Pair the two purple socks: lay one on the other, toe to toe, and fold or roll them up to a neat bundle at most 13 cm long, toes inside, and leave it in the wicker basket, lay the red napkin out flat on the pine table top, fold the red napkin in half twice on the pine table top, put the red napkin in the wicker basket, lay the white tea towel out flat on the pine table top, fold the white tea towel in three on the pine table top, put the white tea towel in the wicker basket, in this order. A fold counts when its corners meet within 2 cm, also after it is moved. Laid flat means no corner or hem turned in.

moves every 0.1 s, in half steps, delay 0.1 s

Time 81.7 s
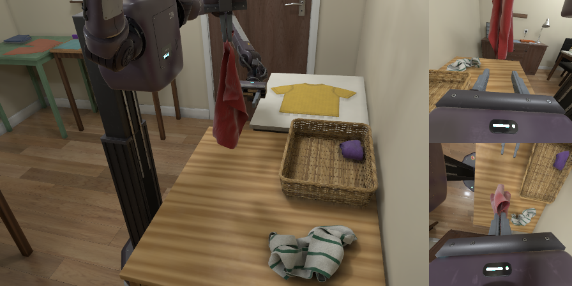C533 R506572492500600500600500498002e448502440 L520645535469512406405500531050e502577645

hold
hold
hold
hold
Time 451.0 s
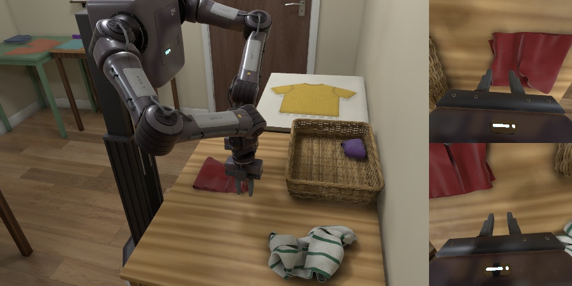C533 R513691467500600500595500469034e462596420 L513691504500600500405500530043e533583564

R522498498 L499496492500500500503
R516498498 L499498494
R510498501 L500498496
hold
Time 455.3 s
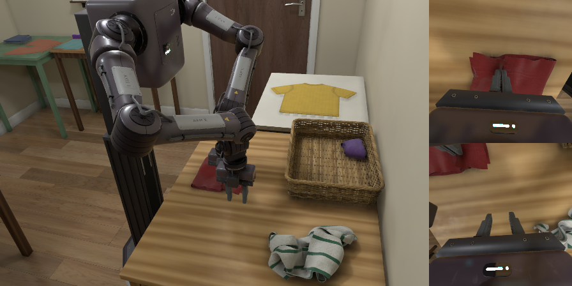C533 R506687456500600500595500469038e452592412 L497701497494600501405494530002e525593554

L501470508499500492500
L501472506499500494500e508480499
L500480504500500496500
L500488504
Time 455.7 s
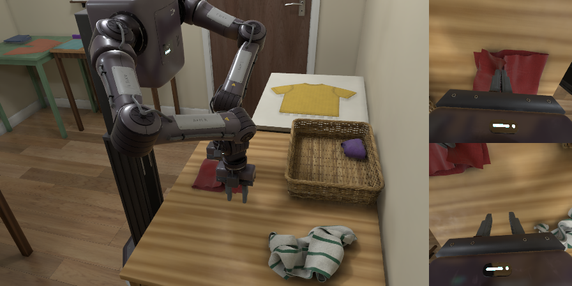C533 R506687456500600500595500469038e452592412 L497695498499600500405499530002e527589555

hold
L498496504498500498500
hold
hold
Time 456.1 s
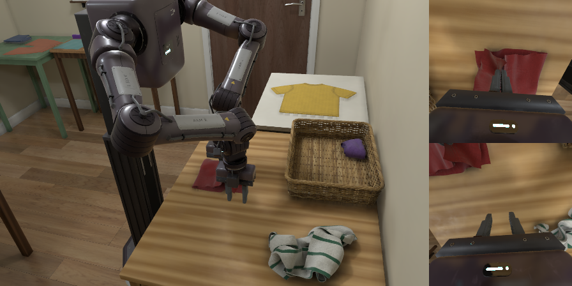C533 R506687456500600500595500469038e452592412 L497694498500600500405500530002e528588555

R497500512 L501484514496500502500
R497502525 L503470528492500503500
R495502533e519504510 L506458540490500503500
R496502537 L507454548488500503500
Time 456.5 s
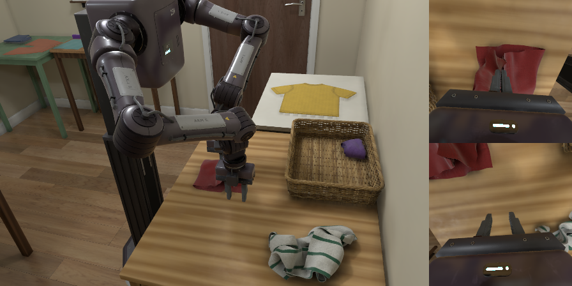C533 R505687459500600500595500469038e453592413 L498690502499600496405500530002e531586560

R498502542 L509456549488500503500
R499504550 L509464547490500503500
R504504560 L509474547492500503500
R509506567 L509482551492500503500e510478571
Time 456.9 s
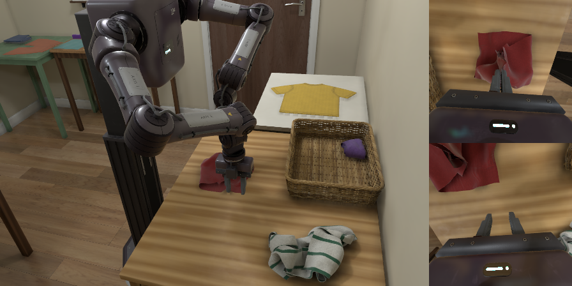C533 R506688469500600500595500470038e458595416 L500681512496599488404500530002e536580577

R510506573e553518541 L512486553492500503500
R512504575e561504544 L512488553492500503500
R512504573e557502544 L511490551492500501500
R509504565e549504543 L509492545494500501500
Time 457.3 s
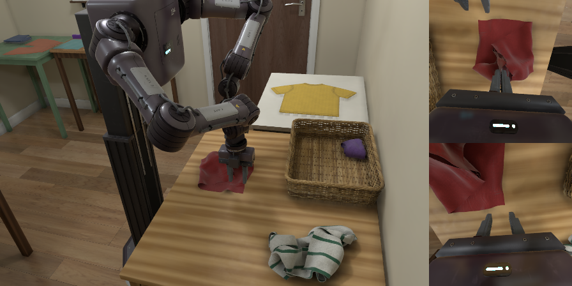C533 R508690485500600500595500469038e469598425 L503678523494598482404500529002e537576593

R507502548e538500534 L506494534496500502500
R505500530e527494523 L502496520
R499500512e513496511 L499498508
hold
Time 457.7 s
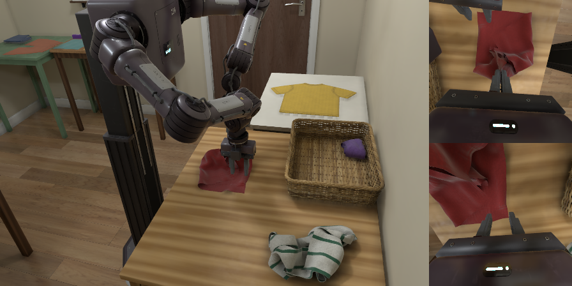C533 R510690494500600500595500469038e477598432 L505677530493598479404500529002e536574604

hold
R498498500
hold
hold
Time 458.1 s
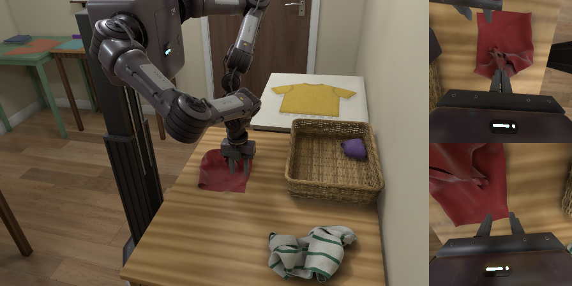C533 R510690494500600500595500469038e477598432 L504677530493598479404499529002e536574605

hold
hold
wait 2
R502518504
R505538508
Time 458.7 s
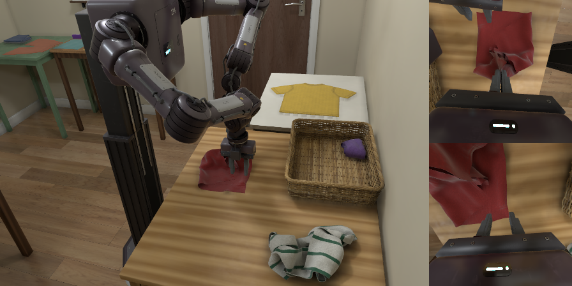C533 R510691494500600500595500469038e477598432 L504677530493598479404499529002e536574605

R505546510
R505546508
R502540504
R500530502
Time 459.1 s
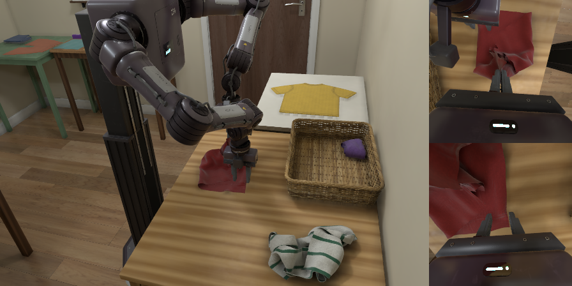C533 R512701496500600500595500469038e478602436 L504677530493598479404499529002e536574605

R500518502
R498510500
R498506500500500500462
hold
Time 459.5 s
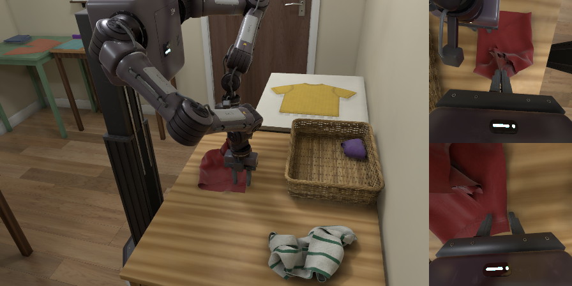C533 R512704496500600500595500470038e478604438 L504677530493598479404500529002e536574605

hold
hold
R498506498
hold
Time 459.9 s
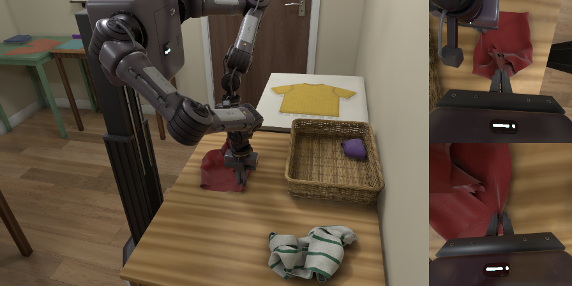C533 R512704497500600500595501470003e478604438 L504677530493598479404500529002e536574605

hold
hold
hold
R496498498
R496492498
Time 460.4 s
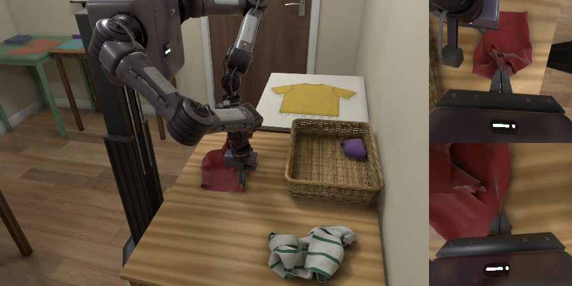C533 R512704497500600500595500470002e478604438 L504677530493598479404500529002e536574605

R498482498
R498474498
R498474500
R500478500
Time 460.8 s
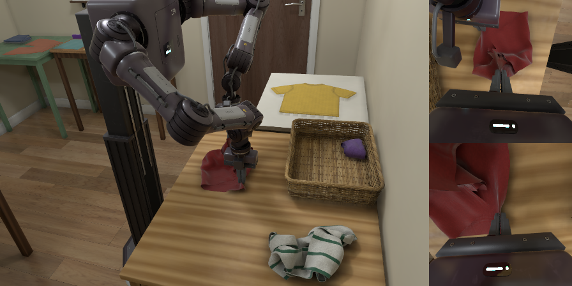C533 R512701496500600500595500470002e478603437 L505677530493598479404499529002e536574605

R498484500
R498492500
R498496500
hold
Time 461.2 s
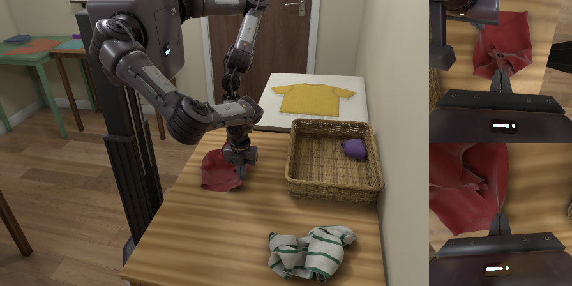C533 R512698496500600500595500470002e478602436 L504677530493598479404499529002e536574605

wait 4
R498500498
hold
hold
hold
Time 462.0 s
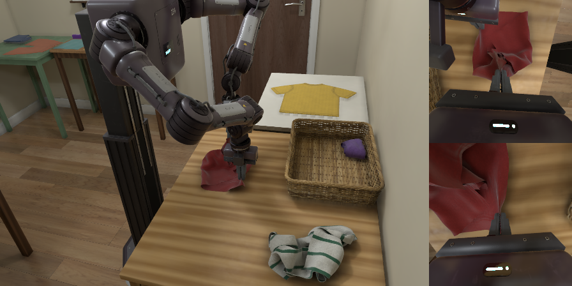C533 R512698496500600500595500470002e478602436 L504677530493598479404499529002e536574605

R496474496 L501502506
R493444495e506470483 L501506510
R495426492e520442480 L501508514
R493418493e530422481 L504508516
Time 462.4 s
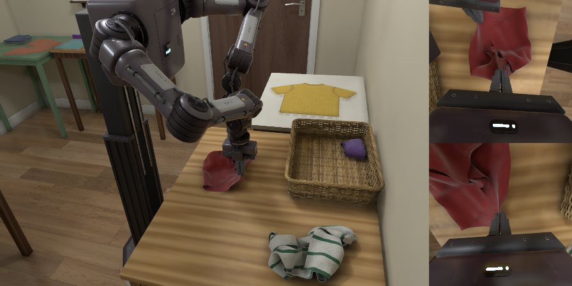C533 R511690495500600500595500470002e478599434 L505678531493598480404499529002e535574606

R491414491e530408483 L504508518498500498500
R491414491e525406487 L504508518498502498510
R493422493e519410494 L501508514500500500506
R493432495e514420499 L501506510500500500513
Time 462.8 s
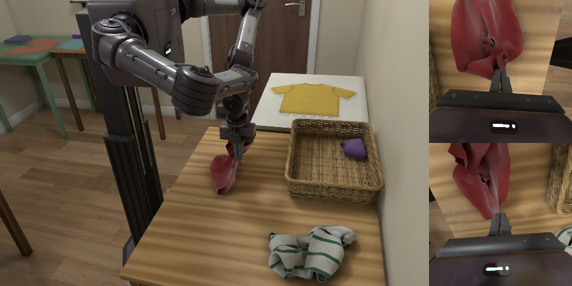C533 R510671493500600500595500470002e484580429 L506680535493597479405500530002e534574610

R494442497e508432499 L501502506
R494450501e506442501 L501500506500500500522
R496454502e505444506 L500498504
R496454500e500448504 L498498504500500500528
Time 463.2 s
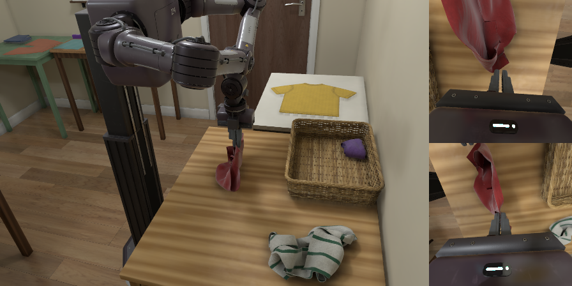C533 R509659493500600500595500470002e486564429 L507681536493597479405500530008e533574612

R494452501e496456502 L499492508
R494448501e494454503 L501484510500500500514
R496440500e490438505 L503476514
R496436500e487436505 L504472518500500500505
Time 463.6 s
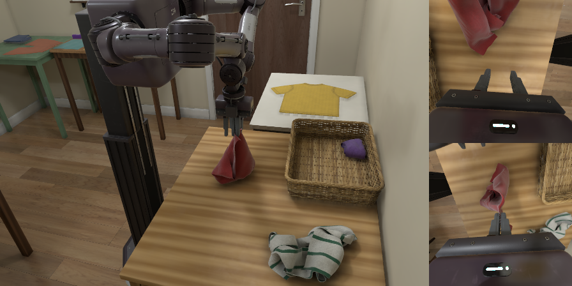C533 R508648493500600500595500470002e485553429 L507678538493597479405500530044e532573614

R494436503e484444504 L506468517494500501500
R494434503e480442504 L508466515486500503500
R496436500e478448504 L512466515479500506500
R496436500e478458500 L511466511471500509500e435498589
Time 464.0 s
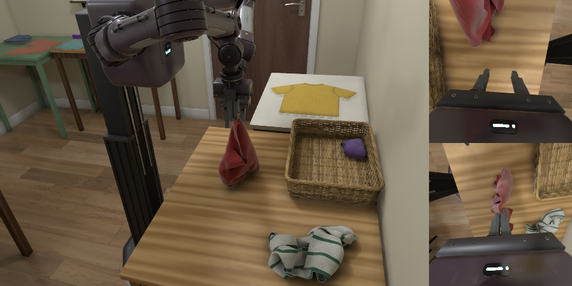C533 R508634493500600500595500470002e481538430 L509671542491595472405500530049e528569624

R496436500e474452505 L515464508465500510500e423506589
R496436500e473450507 L515466508465500512500
R496438500e474460505 L515466508465500512500
R498438498e471458507 L515464506465500510500
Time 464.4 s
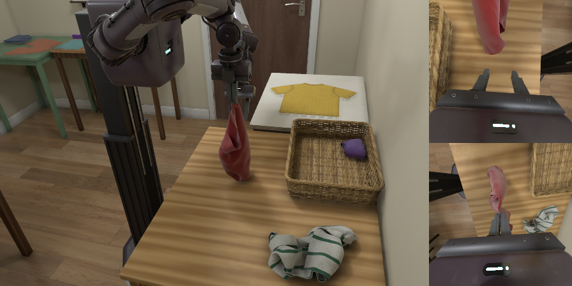C533 R507619494500600500595500470002e475528431 L513664544483584449405500530049e512568642

R498438498e467454512 L515466504465500510500
R496436498e469462509 L512466503465500512500
R494436499e471466507 L510466501465500512500
R496438498e465458514 L508468495463500512500
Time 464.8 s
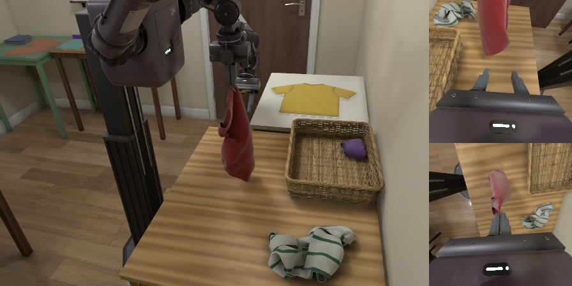C533 R507606494500600500595500470002e468519432 L516656545477566428405500530049e501568650

R496438498e465462516 L505468491463500512500
R494438501e469472513 L505468491465500510500
R494436501e464466518 L505468491465500510500
R494438499e464464522 L507468489465500512500
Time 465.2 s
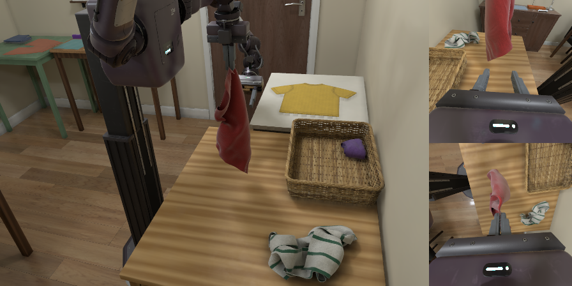C533 R507592494500600500595500470002e460511435 L518649544473541413405500530049e499568652

R494440499e472472519 L505468489465500512500
R496446498e480480516 L505472491469500509500
R496458498 L503478494477500507500
R496474498 L502486496487500505500
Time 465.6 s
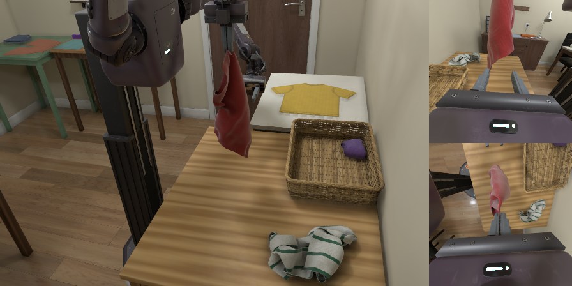C533 R506579494500600500595500470002e452504439 L520643542470517406405500530049e502571650

R496488498 L498492496494498503500
L498496498498498500500
hold
hold
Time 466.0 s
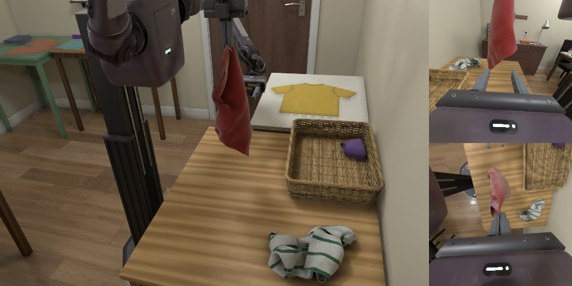C533 R506577494500600500595500470002e451503440 L520642542470512405405500530049e502572649

hold
hold
L498500496
R498498496 L495500494
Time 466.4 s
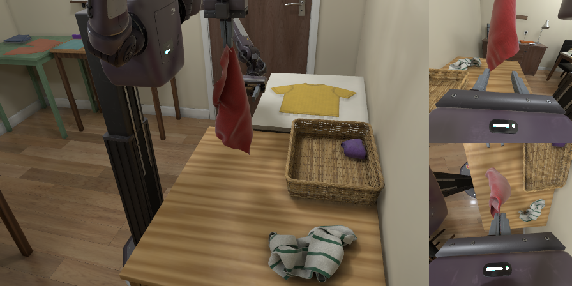C533 R506577494500600500595500470002e451503440 L520642542470512405405500530049e502572649

hold
hold
R496500498
hold
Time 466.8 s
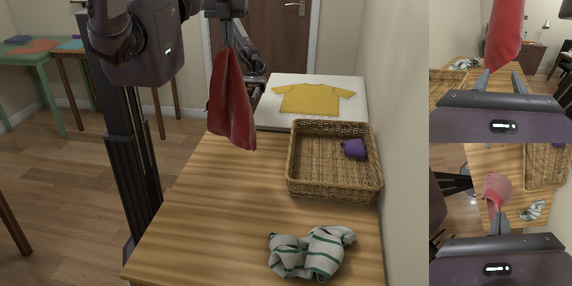C533 R506577494500600500595500470002e451503439 L520642542470512405405500530049e503572649

hold
hold
hold
hold
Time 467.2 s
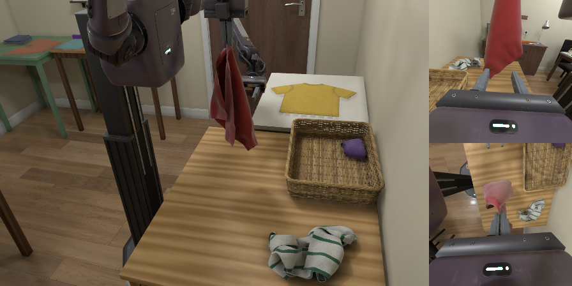C533 R506577494500600500595500470002e451503439 L520642542470512405405499530049e503572649

hold
hold
hold
hold
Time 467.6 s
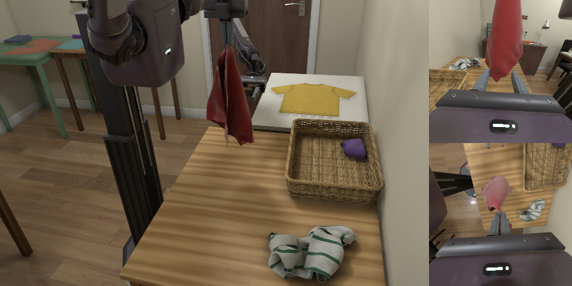C533 R506577494500600500595500470002e451503439 L520642542470512405405500530049e503572649

hold
hold
hold
hold
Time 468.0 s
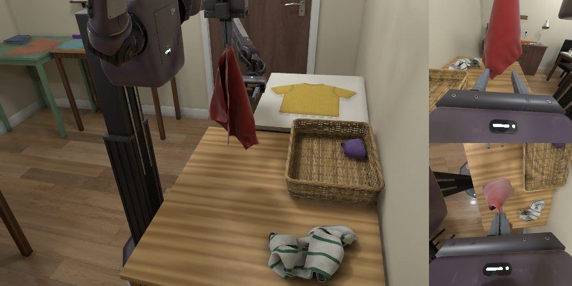C533 R506577494500600500595500470002e451503439 L520642542470512405405500530049e503572649

hold
hold
hold
hold
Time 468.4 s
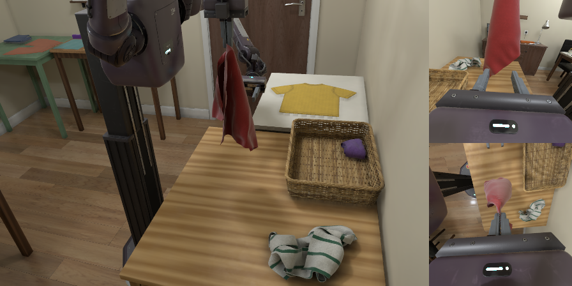C533 R506577494500600500595500470002e451503439 L520642542470512405405500530049e503572649

hold
hold
hold
hold
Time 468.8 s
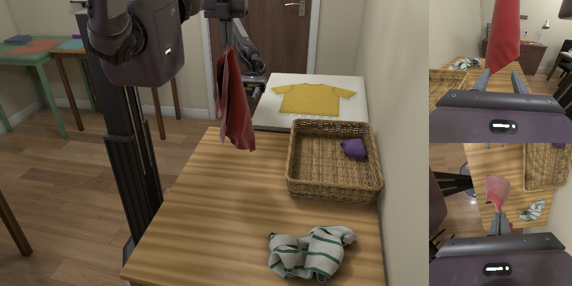C533 R506577494500600500595500470002e451503439 L520642542470512405405500530049e503572649

hold
hold
hold
hold
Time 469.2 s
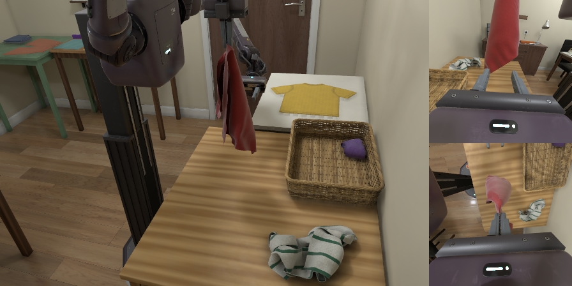C533 R506577494500600500595500470002e451503439 L520642542470512405405500530049e503572649

hold
hold
hold
hold
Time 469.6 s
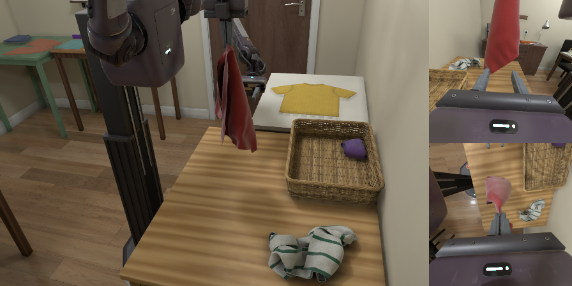C533 R506577494500600500595500470002e451503439 L520642542470512405405500530049e503572649

hold
hold
hold
hold
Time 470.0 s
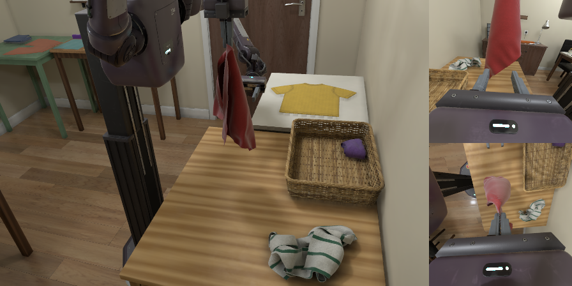C533 R506577494500600500595500470002e451503439 L520642542470512405405500530049e503572649

hold
hold
hold
hold
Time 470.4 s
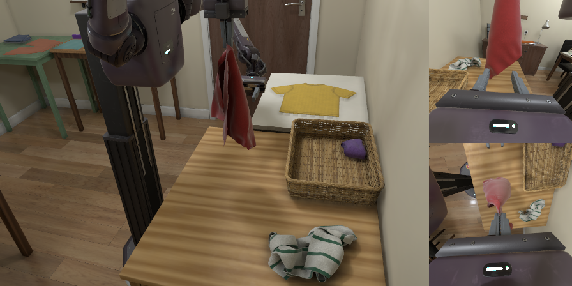C533 R506577494500600500595500470002e451503439 L520642542470512405405500530049e503572649

hold
hold
hold
hold
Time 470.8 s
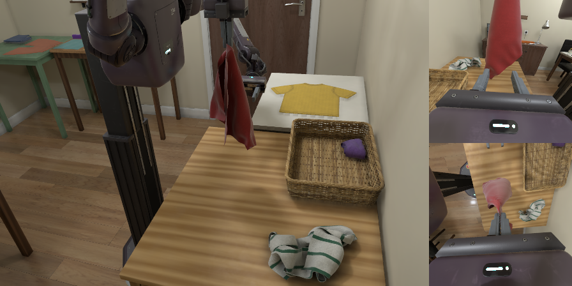C533 R506577494500600500595500470002e451503439 L520642542470512405405500530049e503572649

hold
hold
hold
hold
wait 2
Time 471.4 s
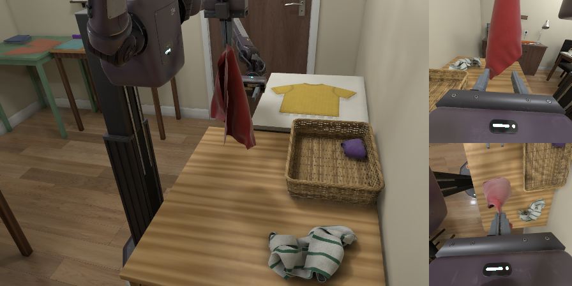C533 R506577494500600500595500470002e451503439 L520642542470512405405500530049e503572649

hold
hold
hold
hold
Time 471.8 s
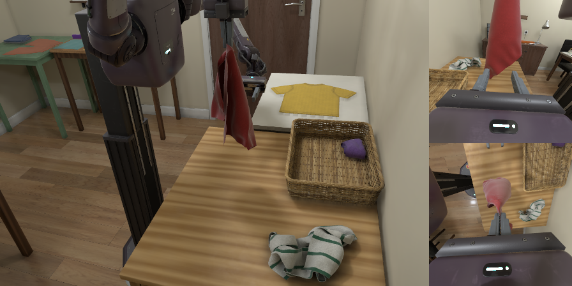C533 R506577494500600500595500470002e451503439 L520642542470512405405500530049e503572649

hold
hold
hold
hold
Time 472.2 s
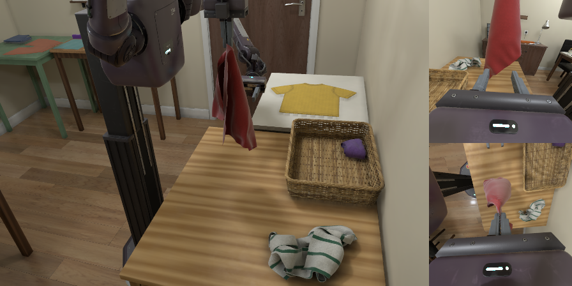C533 R506577494500600500595500470002e451503439 L520642542470512405405500530049e503572649

hold
hold
hold
hold
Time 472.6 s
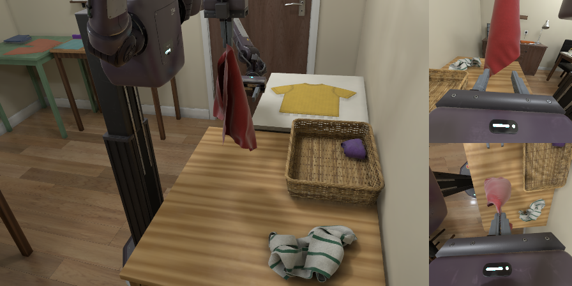C533 R506577494500600500595500470002e451503439 L520642542470512405405500530049e503572649

hold
hold
hold
hold
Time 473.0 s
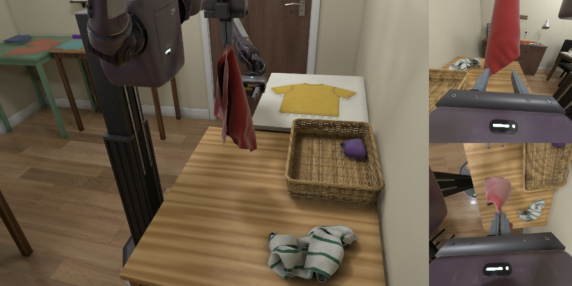C533 R506577494500600500595500470002e451503439 L520642542470512405405500530049e503572649

hold
hold
hold
R496498498500484500500
R496498498500464500500
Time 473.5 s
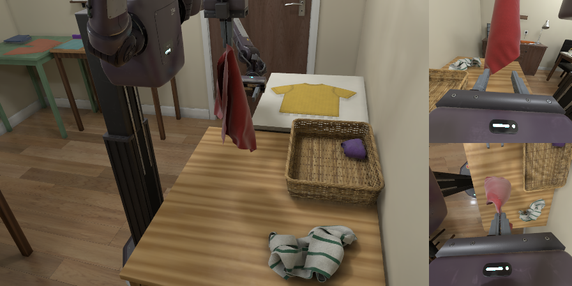C533 R506577494500600500595500470002e451503439 L520642542470512405405500530049e503572649

R498500498500442498500
R498500498500426498500e489490509
R496498498500420500500
R496498498500420500500
